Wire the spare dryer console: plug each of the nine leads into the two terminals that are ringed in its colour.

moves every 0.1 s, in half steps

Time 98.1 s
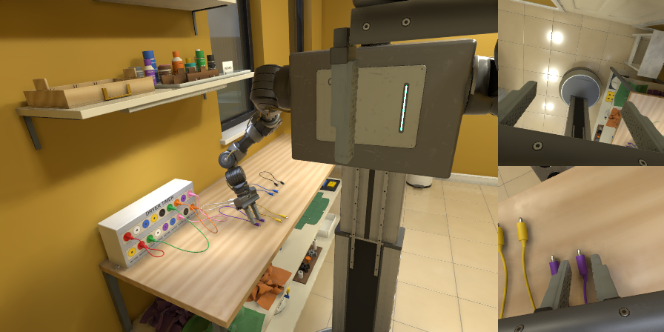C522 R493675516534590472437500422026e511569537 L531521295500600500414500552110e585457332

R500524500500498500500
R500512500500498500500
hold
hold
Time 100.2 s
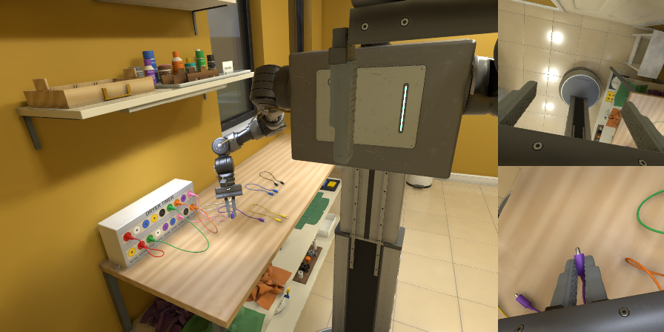C522 R467658504505590457401500489011e517570537 L531521295500600500414500552110e585458333

R413474464500578500500
R411472466500576500500
R411472466500578500500
R411474468500578500500
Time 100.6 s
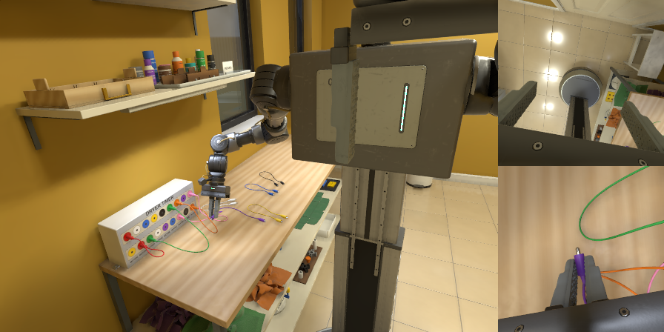C522 R448653497482590461410500543011e519577533 L532521295500600500414500552110e585458333

R416474472500578500500e497546468
R421474475500578502500e492548465
R434478479500578500500
R447482485500578500500
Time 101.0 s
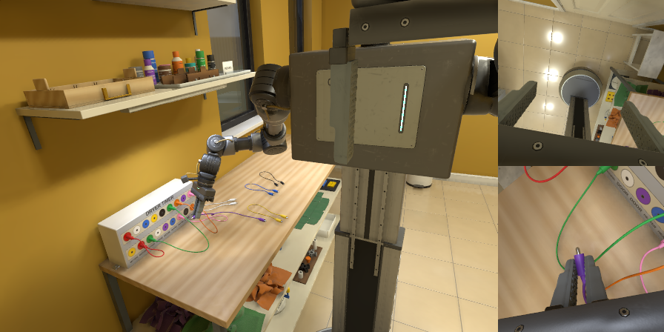C522 R433648492463590477447500585011e517586526 L531521295500600500414500552110e585458333

R458486491500578500500
R467490495500576500500
R471492497500576500500e462518482
R473494498500576500500e441496500
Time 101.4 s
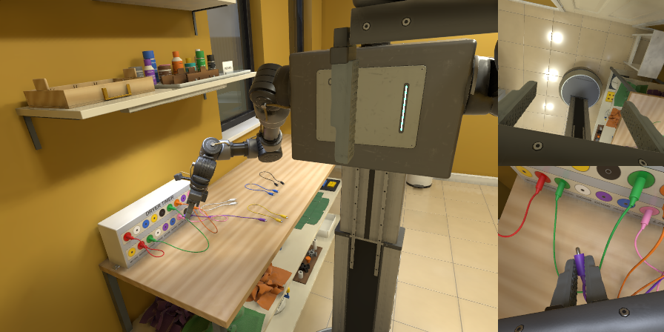C522 R426646491456590500499500600011e512591521 L532521295500600500414500552110e585457333

R474496500500576500500e413476515
R465512506500570500500e402476508
R446538519500556500500e416488494
R434562527498538498500e447502485
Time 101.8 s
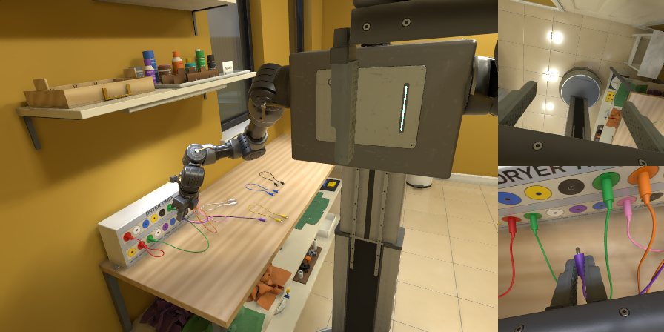C522 R417651494461590519543499590011e494588522 L531522295500600500414500552110e585458333

R436574531498518500500e471504487
R448572529e481500493
R464556524500500502500e483498497
R476536514
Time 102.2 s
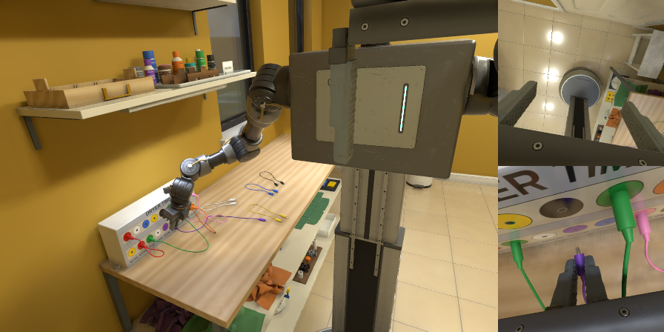C522 R407664499462590521548499588011e488588520 L531521295500600500414500552110e585458333

R489518506
hold
hold
hold
R497498505
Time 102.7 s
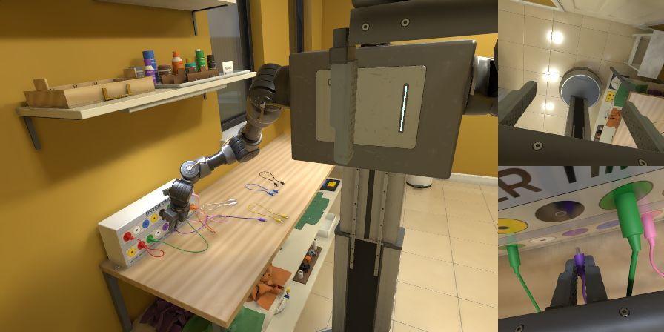C522 R406665500462590521547500588011e488588519 L531522295500600500414500552110e585458333

R491498508498500498500
R487500508
R485500507
R487500506
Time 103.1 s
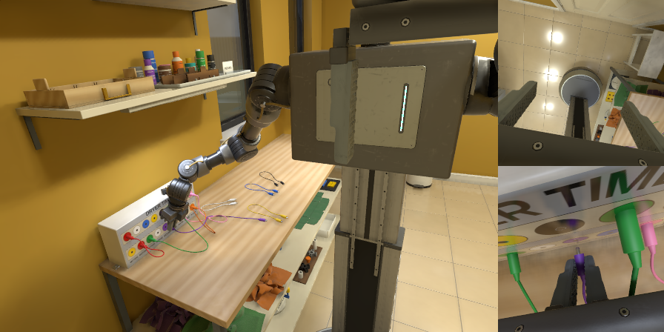C522 R403665501462590520547500588011e486588519 L531522295500600500414500552110e585458333

R489498506
R489500506
R489500506
R489500506
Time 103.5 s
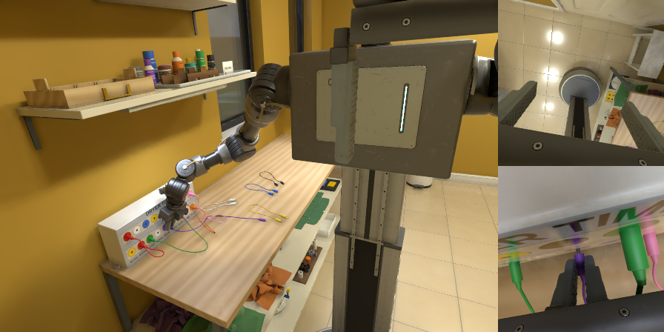C522 R401665502462591520547500588011e484587518 L532521295500600500414500552110e584458333

R485500507
R483500509
R479500510
hold
